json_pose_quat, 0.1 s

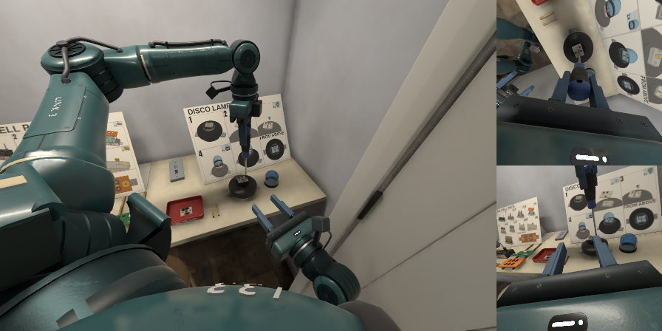R 344 154 140, 41 91 0, 91 -41 0, 50. L 462 296 234, 0 -1 -100, 95 30 0, 32. Base. Head 33 40. Camera 99 47 495, 64 42 -64, 55 -83 0
{"right": {"position": [0.344, 0.154, 0.140], "rotation": [0.385, -0.594, -0.383, -0.594], "gripper": 0.050}, "left": {"position": [0.462, 0.296, 0.234], "rotation": [0.002, 0.591, 0.807, -0.004], "gripper": 0.032}, "base": [0.000, 0.000, 0.000], "head": [0.583, 0.699]}

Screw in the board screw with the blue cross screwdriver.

{"right": {"position": [0.345, 0.154, 0.140]}, "left": {"position": [0.462, 0.297, 0.230], "rotation": [0.002, 0.686, 0.728, -0.004], "gripper": 0.000}}
